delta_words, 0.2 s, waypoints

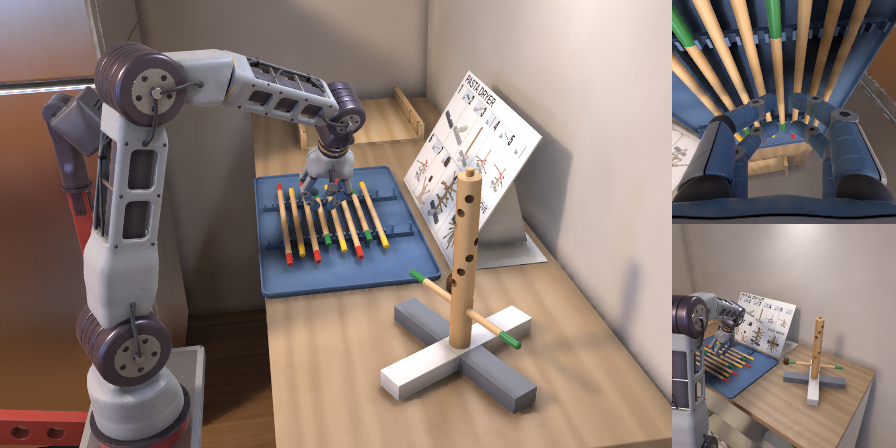R -51 640 1289, -17 90 40, -98 -13 -13, 13, tips 18 -15 147, 18 14 146, -18 15 146, -18 -14 146. Camera 722, -2 48 88, 100 4 0

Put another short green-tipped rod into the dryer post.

R left 1 down 8 away 7 tipaway 0 close 1t500500500i500500500m500500500r500500500
